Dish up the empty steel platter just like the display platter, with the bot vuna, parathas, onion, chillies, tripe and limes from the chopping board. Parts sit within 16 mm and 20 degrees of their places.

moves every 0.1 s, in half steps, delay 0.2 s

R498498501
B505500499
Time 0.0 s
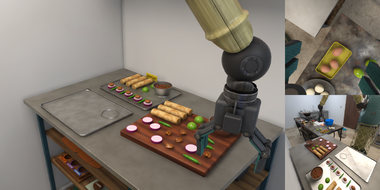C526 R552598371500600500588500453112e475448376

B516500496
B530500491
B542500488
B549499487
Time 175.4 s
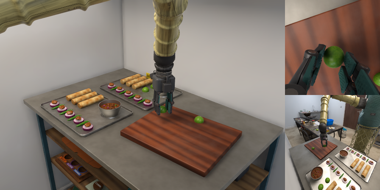C526 R522637503501600500595499530038e512500413

R406498540500472500500
R404500541501472502500
R404498541501472502500e474496553
R406498540500472500500e473498551
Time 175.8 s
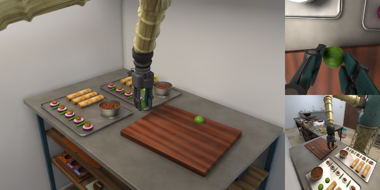C526 R501637512501600500586499551038e508498423

R406500540500472500500e470502555
R404500541500470500500e468502555
R405498543501470502500e466502556
R404500541501472502500e464504556
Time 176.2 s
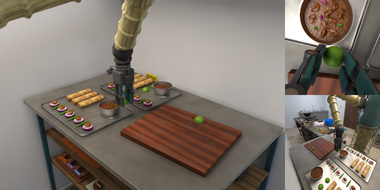C526 R480637521500600500573500568038e501497436

R404500541500472500500e460506558
R411502536500472500500e461508553
R419506534500476500500e464510548
R435512526500480500500
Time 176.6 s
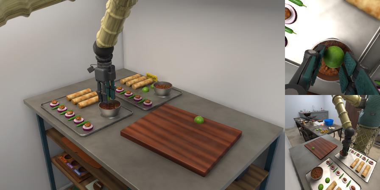C526 R459637531500600500556500583038e493497449

R456514519501486502500
R475512513
R491506505500498500500
hold
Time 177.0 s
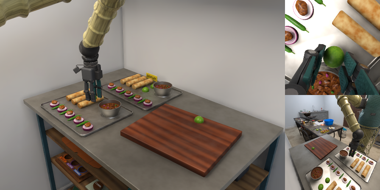C526 R445639537500600500542500591038e486500458

hold
hold
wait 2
R499500498
hold
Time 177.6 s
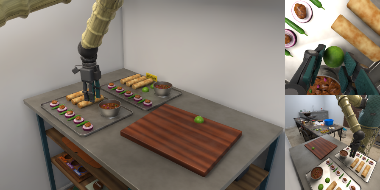C526 R444640537500600500542500591038e485501459

hold
hold
R500512500
R501528502
R499540503e498530511
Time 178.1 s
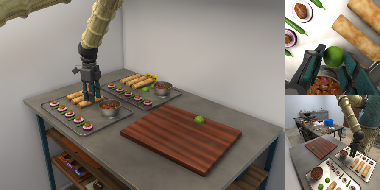C526 R443640537500600500542500591038e485501459

R498544501e499536511
R497544499
R500536500
R500526500
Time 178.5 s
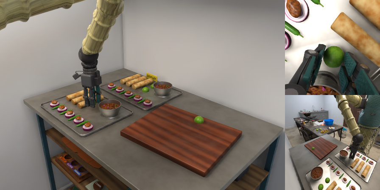C526 R443648537500600499541500591038e485507461

R500516500502500499510
hold
hold
hold
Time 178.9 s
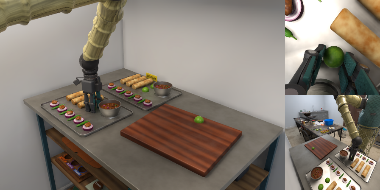C526 R444654538500600500542500591039e484511463

R498498501
R498482501
R500462500
R506442498e512464479
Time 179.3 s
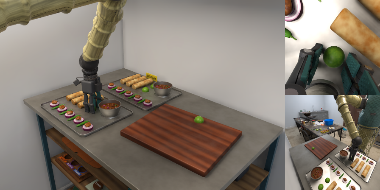C526 R443654537500600500542500591048e483510463

R515434493e521462468
R548442486500502500500e533464453
R579460478498506501507e542478444
R595478474498510501500e545490440
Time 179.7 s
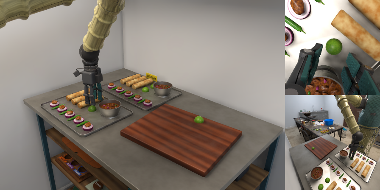C526 R446641537500600501542499591048e486503459

R598490471500514500500e544500443
R600494470500516500500
R600498470500518500500
R598500471500518500500e535508448
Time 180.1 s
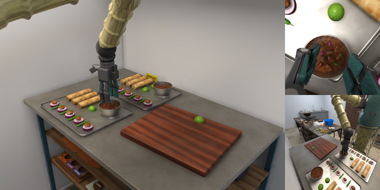C526 R467637530500600500550500587055e495500446

R598500471500518500500e533510449
R600500470500518500500e530512452
R600500470499518498500e525508456
R598500471499518498500e524512458
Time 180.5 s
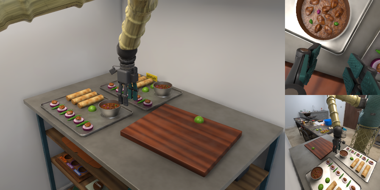C526 R489637524499600500561500579055e503501434

R596498472500518500500e524516458
R598498471500518500500e521514461
R600500470499518498500e518514465
R598500471499518498500e517520469
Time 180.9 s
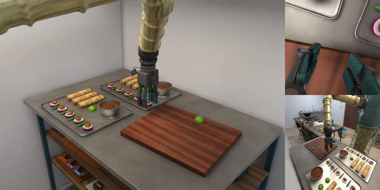C526 R512637517499600500571500570055e509504424

R596500472499518498500e515520470
R598500471500518500500
R598498471500518500500
R599500473501518497500
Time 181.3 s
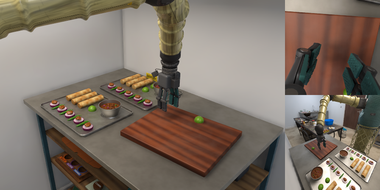C526 R534637511499600500580501559055e513508416

R595502474501518497500e508524487
R584504474499518498500e508530487
R571506478499516498500
R552512485499510498500
